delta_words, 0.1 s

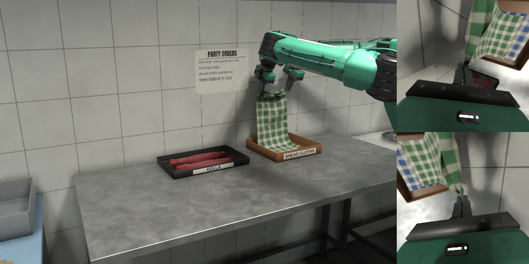R 460 261 1741, -17 92 36, -40 -40 83, 2. L 300 261 1668, -18 91 37, 39 41 -83, 3. Base. Camera 567, -1 27 96, 100 3 0

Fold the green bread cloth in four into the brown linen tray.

R right 9 up 17 near 19 tipnear 3 tipright 1 open 2 L right 8 up 17 near 19 tipnear 3 tipright 2 open 1 B500500500
